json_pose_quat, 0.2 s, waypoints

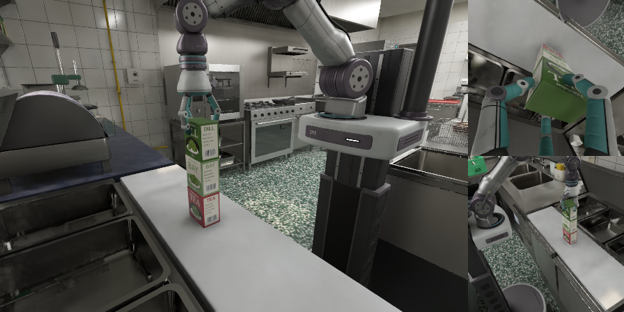R 463 -134 266, 0 0 -100, 1 100 0, 48, tips 0 -25 121, 29 17 123, -29 17 123. Camera 718 350 371, -57 -76 -31, -80 61 -1
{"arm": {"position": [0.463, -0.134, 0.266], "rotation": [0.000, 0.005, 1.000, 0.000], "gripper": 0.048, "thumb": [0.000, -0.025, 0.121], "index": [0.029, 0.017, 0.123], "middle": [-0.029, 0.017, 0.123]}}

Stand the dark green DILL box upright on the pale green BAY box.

{"arm": {"rotation": [0.000, 0.005, 1.000, -0.001], "gripper": 0.034, "index": [0.019, 0.010, 0.120], "middle": [-0.019, 0.011, 0.121]}}
